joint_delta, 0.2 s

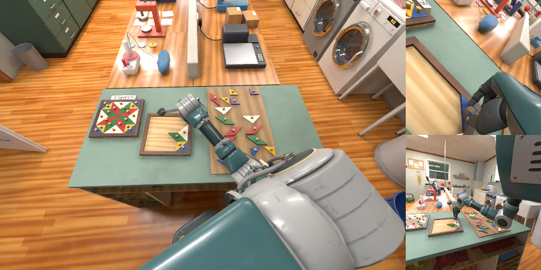R joints 12 13 -8 95 -3 -72 29, 562 -213 36, 0 -1 -100, 95 -32 0, 4, tips 15 33 124, 16 59 126, 7 43 69, -10 41 61, -22 40 56. Torso joints 851. Base. Head -32 60. Camera 109 -38 695, 42 -26 -87, -52 -85 0

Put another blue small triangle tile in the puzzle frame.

R503500500506501491498504t500497500i499504500m500500500r500500501l500500500 B500500500
